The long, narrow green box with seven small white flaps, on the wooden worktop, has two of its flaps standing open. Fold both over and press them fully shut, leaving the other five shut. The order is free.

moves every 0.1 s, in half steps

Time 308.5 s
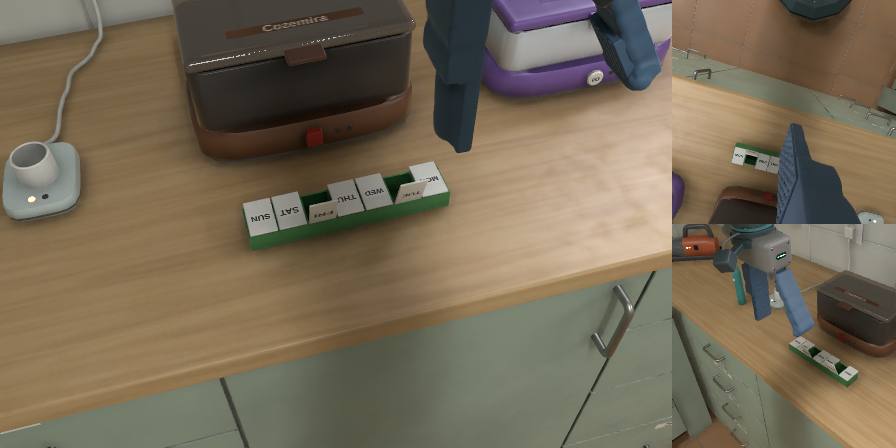C550 R517571324500600500403500476090e535459243

R500498497500500500460
R502504513504500501460
R502514537509500502460
R504532559514500505460
R504550573520500504460
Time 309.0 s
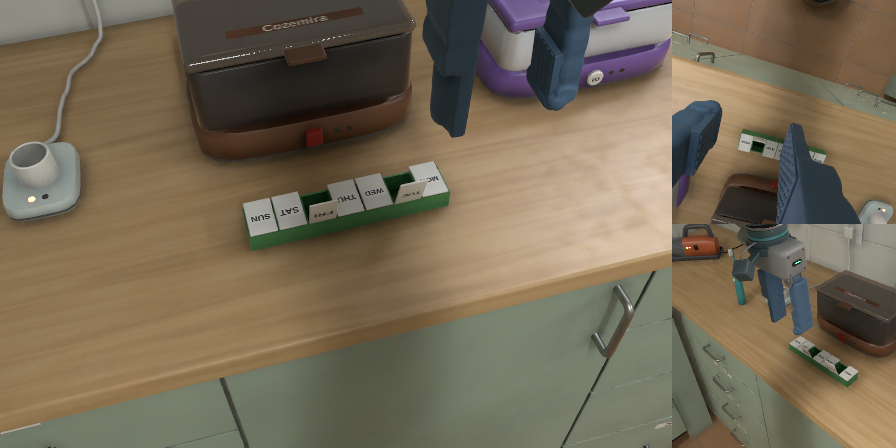C550 R517576334498600507403500476050e535462247

R504564573524500506460
R504574568526498507460
R504578562526498507466
R505580558526500507500
R503578548524500506500
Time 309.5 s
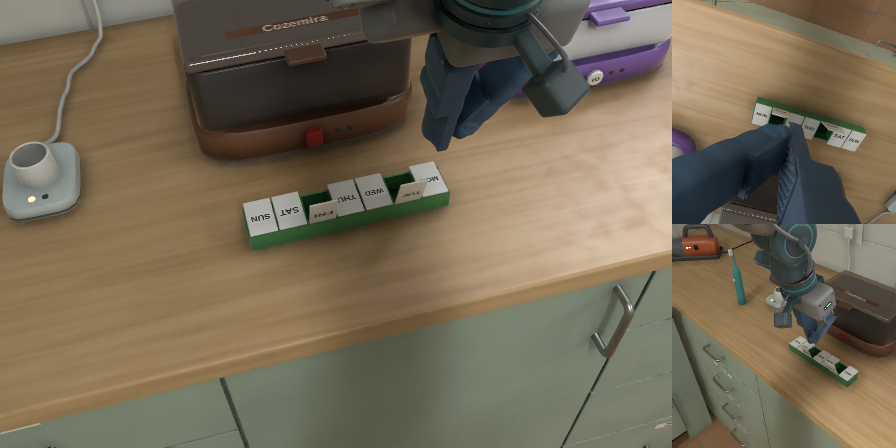C550 R518595350493596526403500475000e535473260

R502570540520500504500
R502556531517500505500
R501544523516500503500
R502526513
R500508503
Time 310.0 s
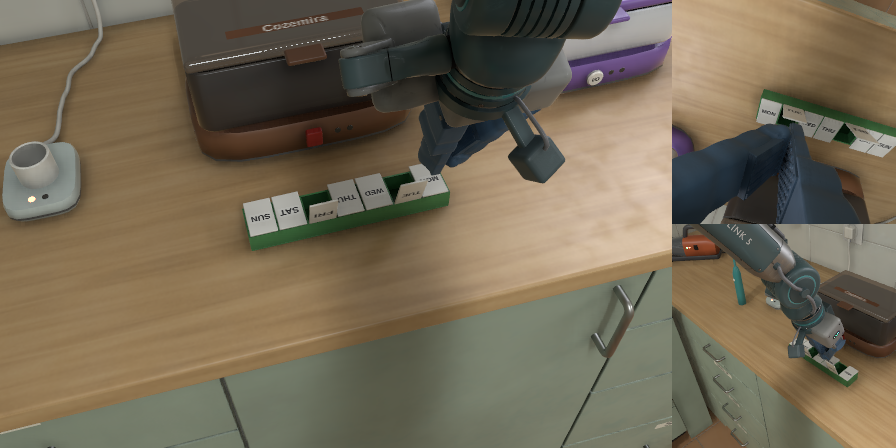C550 R518609359490592538403500474000e535481268

R500498500503500500500
hold
hold
R500510494
R498530490
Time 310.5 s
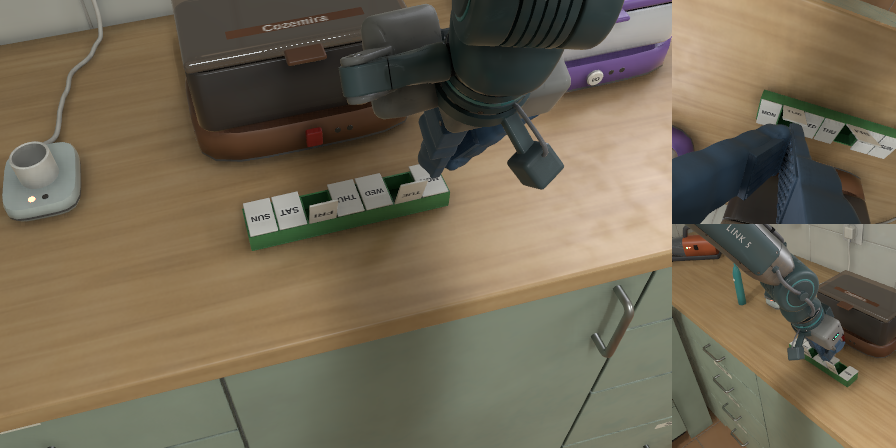C550 R518610358490591539403500474000e535482268

R496548486
R496556486
R497550495
R496534507
R495516517
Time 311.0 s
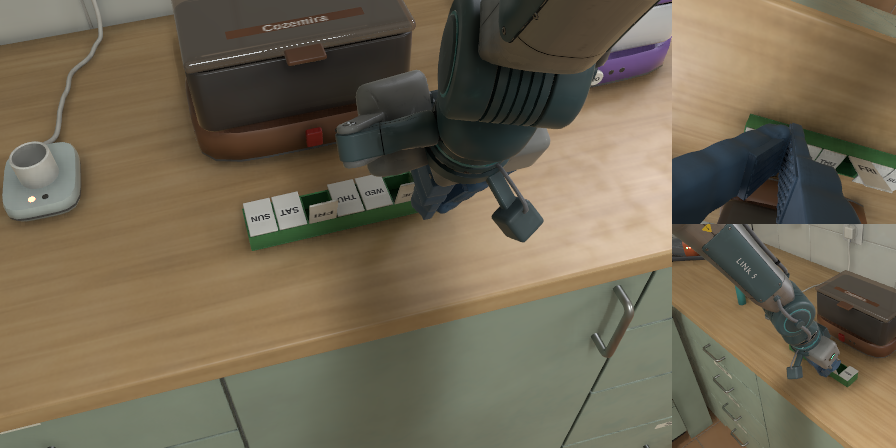C550 R517624358490591539403500474000e533489273

R493502523
R492496525
R492494527
R493498526
R492502527
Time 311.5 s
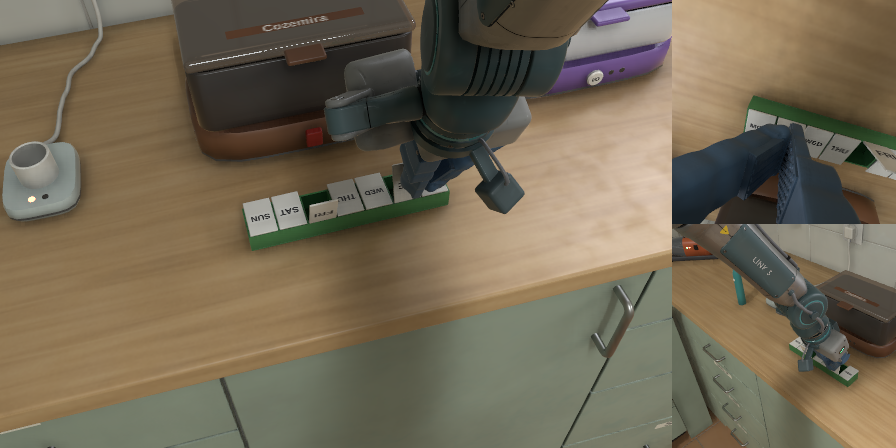C550 R515624366490592539403500474000e532494276

R493506526
R493510526
R494510524
R493512523
R493510523501500501500
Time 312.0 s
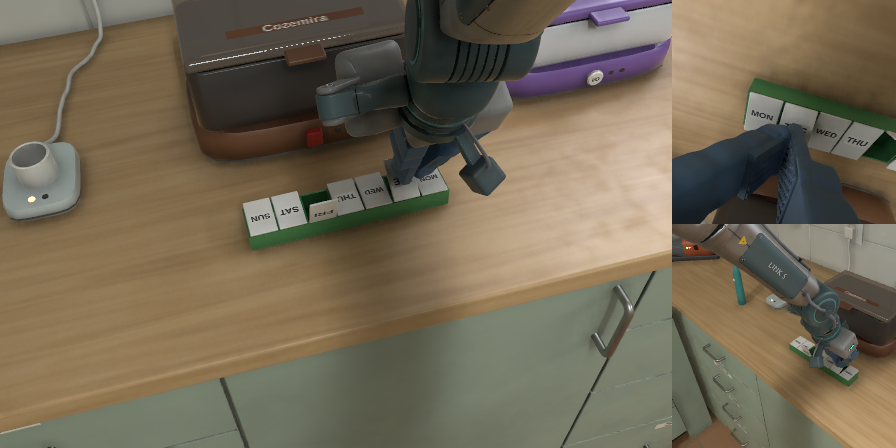C550 R513628373490592539403500474000e531501280

R493510520
R495510514
R496514507
R499510501
hold
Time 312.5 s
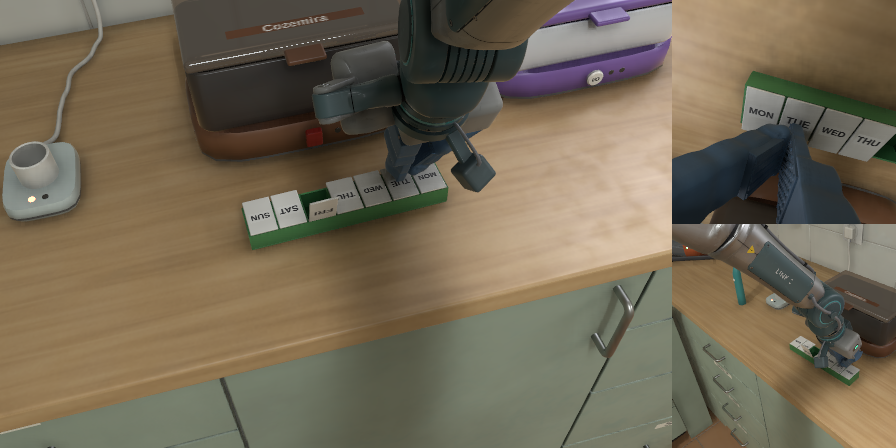C550 R512630376489591539403500474000e531506282

hold
R500496494
R499484489
R495476469
R491474447
R480480426
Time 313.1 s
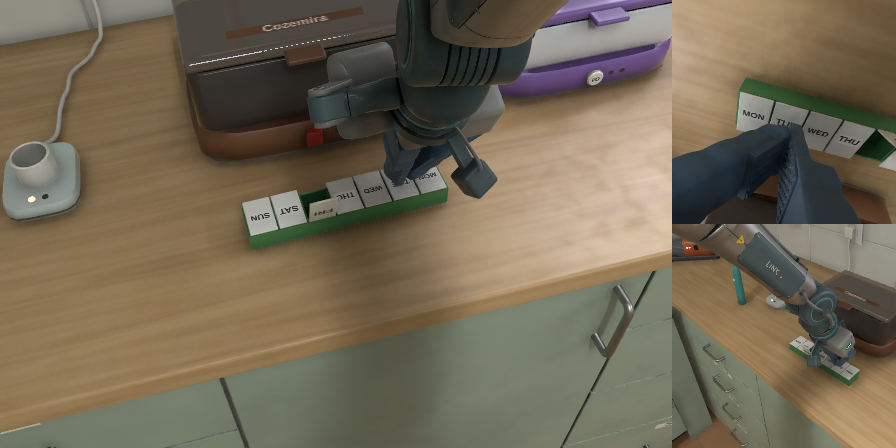C550 R511627370489591540403500474000e530499279

R470486423
R463488427
R458490436
R456494453
R456496472
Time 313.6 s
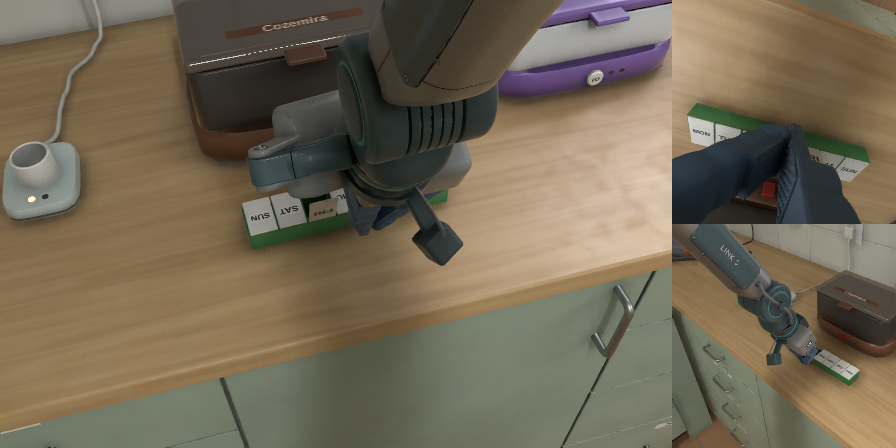C550 R501624353489591540403500474000e524489271

R464498492
R475498510
R483498519
R489494525
R493494526
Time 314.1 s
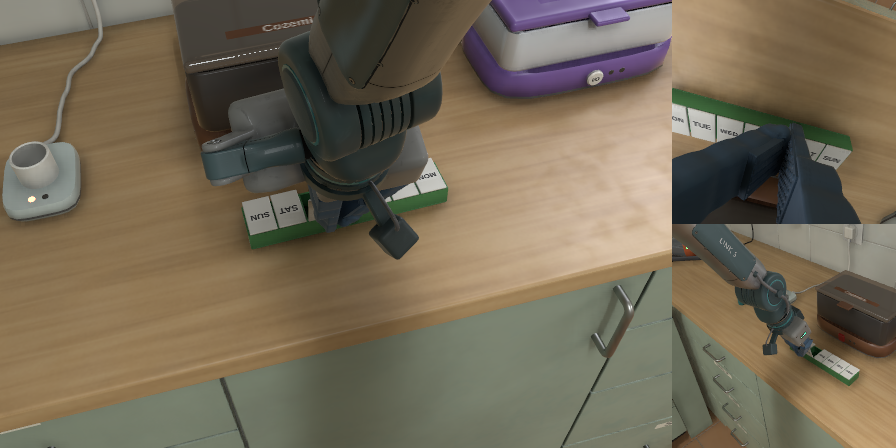C550 R494624356490591539403500474000e520492272

R493496526
R493500526
R492502527
R493508526
R494512524
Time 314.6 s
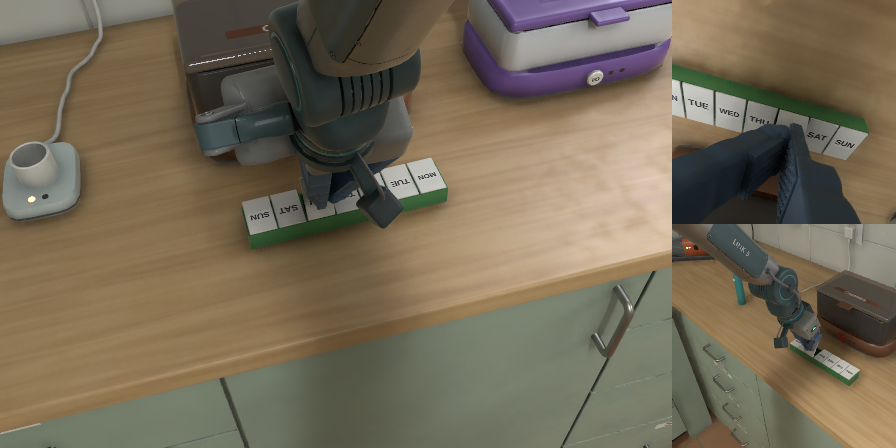C550 R492625364490591539403500474000e519497275

R494512524
R496512523
R494510522
R495510517
R497510513
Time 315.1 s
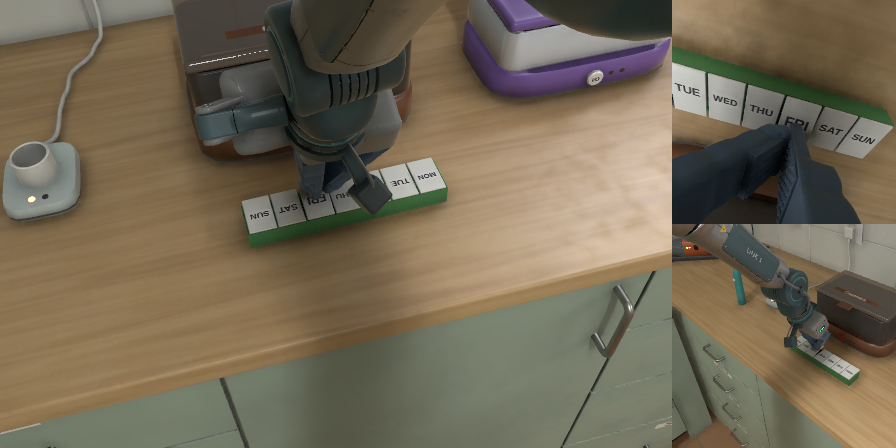C550 R491629370490591539403500474000e518504278

R499512504
R500506500
hold
hold
R501492496
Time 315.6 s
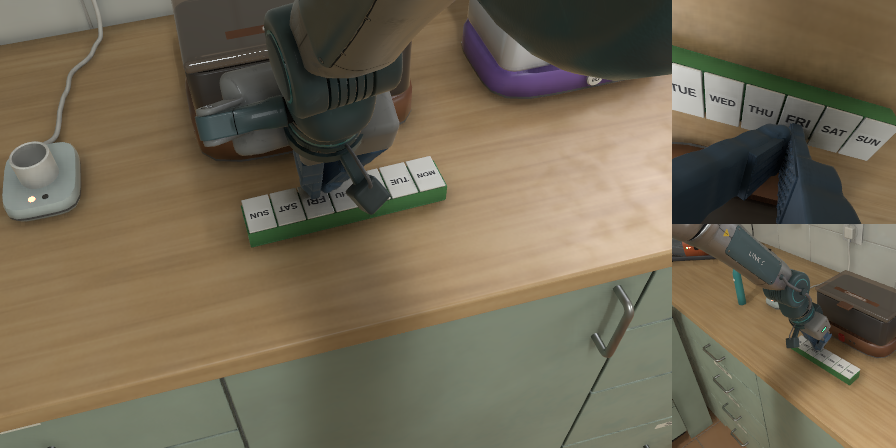C550 R490630371490591539403500474000e518506279

R502474494500500500540
R505448483500500500540
R511428467500500500540
R517422448500500500540
R520426438500500500540
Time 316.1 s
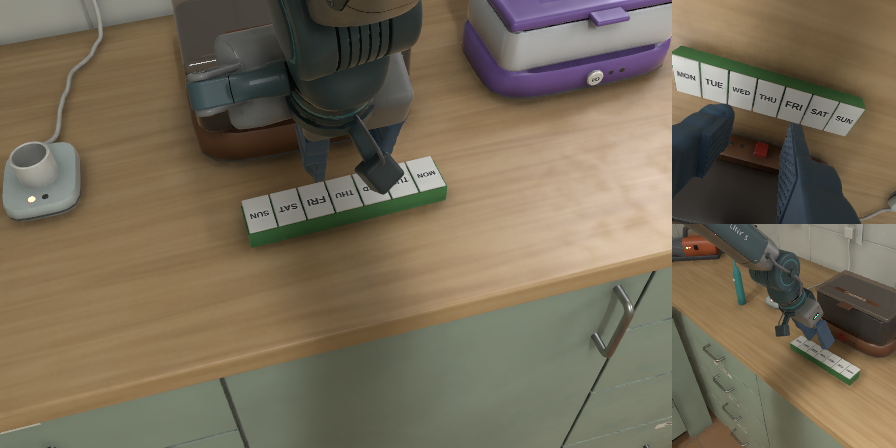C550 R493615363489591540403500474045e520492272

R520434438500500500540
R517446448499500499535
R509468468
hold
hold
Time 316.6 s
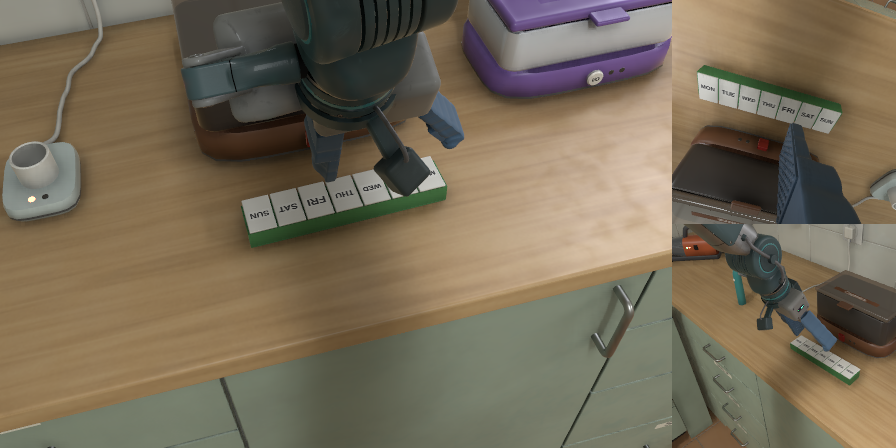C550 R495606354490591540403500474090e523480264

hold
hold
hold
R503496497
R502494494
hold
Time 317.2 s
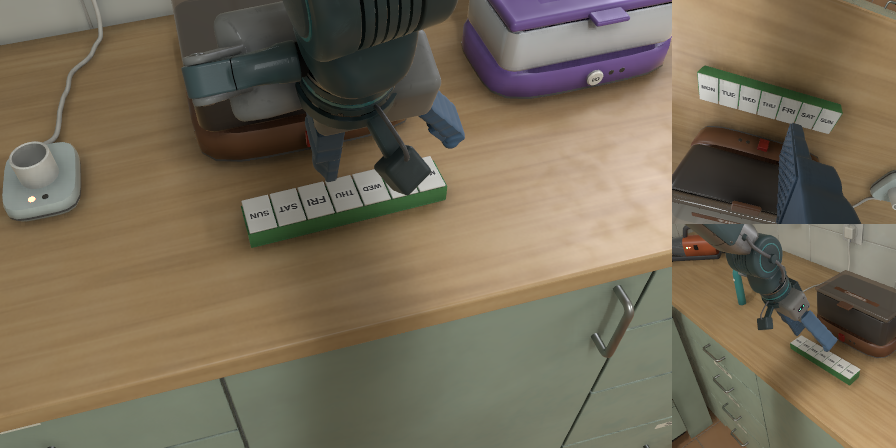C550 R496606354490591539403500474090e523480264

hold
hold
hold
hold
hold
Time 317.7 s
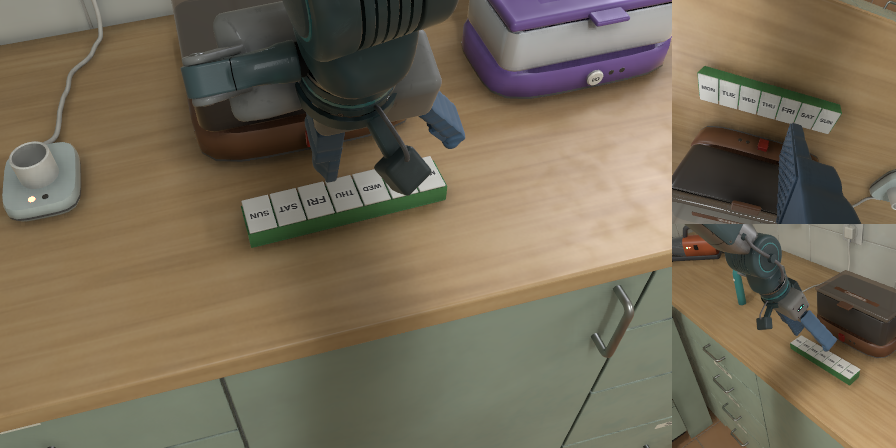C550 R496606354490591539403500474090e523479263

hold
hold
hold
hold
hold
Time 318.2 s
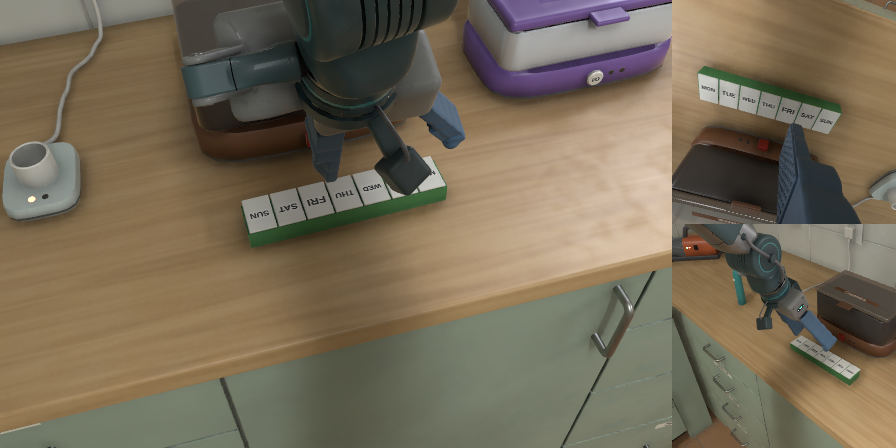C550 R496606354490591539403500474090e523479263

done
